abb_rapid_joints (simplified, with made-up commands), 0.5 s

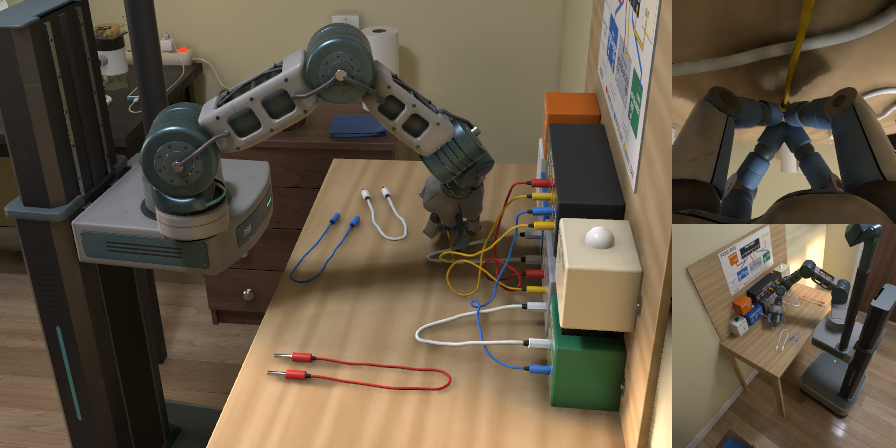R joints 61 -77 56 86 -48 28 -108, 488 193 812, -19 63 -75, -84 30 46, 4, tips 0 -14 153, 13 0 153, 0 9 151, -8 0 151. Torso joints 560. Base. Camera 676 -1212 1551, -24 85 -47, 97 25 -5
MoveAbsJ [60.7,-76.9,55.6,85.6,-48.4,28.5,-108.1], v10, fine, tool0;
g_MoveTo 3.7;
Set_thumb [0.0,-13.9,153.0];
Set_index [12.9,0.0,152.9];
Set_middle [0.0,8.8,151.0];
Set_ring [-7.7,0.0,150.5];
Set_torso [560.3];
Set_base [0.0,0.0,0.0];

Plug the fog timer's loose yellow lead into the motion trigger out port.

MoveAbsJ [77.0,-88.4,37.8,101.6,-46.3,26.1,-103.1], v200, fine, tool0;
g_MoveTo 0.0;
Set_thumb [0.0,-6.0,149.8];
Set_index [-2.9,0.0,143.7];
Set_middle [0.0,-1.4,145.3];
Set_ring [2.0,0.0,145.4];
Set_torso [558.2];
